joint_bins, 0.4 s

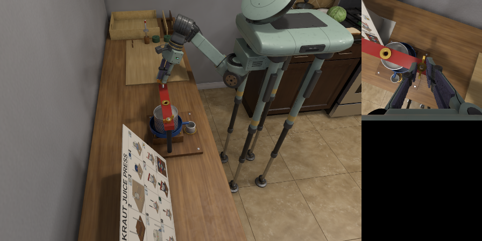R joints 42 119 -52 103 -71 101 54, 645 162 267, 38 14 -91, 34 -94 0, 20. Torso joints 611. Base. Camera 709 1066 907, -11 -69 -71, -99 15 1

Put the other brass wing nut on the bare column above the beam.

130 124 126 136 126 124 131 22 128 128 128 128
